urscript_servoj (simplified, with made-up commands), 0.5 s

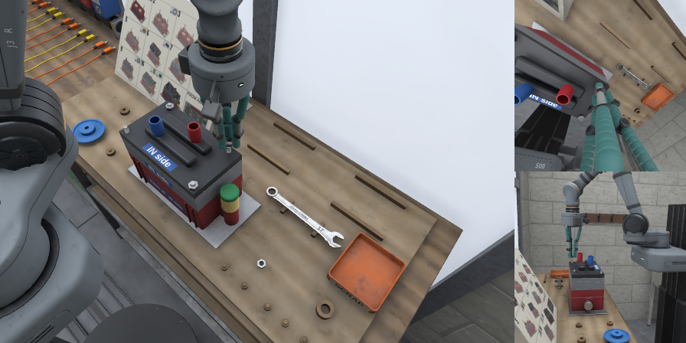R joints -33 60 13 119 -15 55 -117, 458 -47 1064, 1 -1 -100, 97 -24 1, 16. Torso joints 839. Base. Camera 155 -365 1560, 46 37 -81, 65 -76 2
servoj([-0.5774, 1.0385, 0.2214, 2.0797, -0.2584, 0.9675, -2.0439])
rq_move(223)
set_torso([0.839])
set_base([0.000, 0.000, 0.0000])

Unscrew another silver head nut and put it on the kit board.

servoj([-0.4776, 1.1589, 0.3213, 2.0216, -0.2493, 0.9221, -1.5306])
rq_move(231)
set_base([0.000, 0.000, 0.0003])
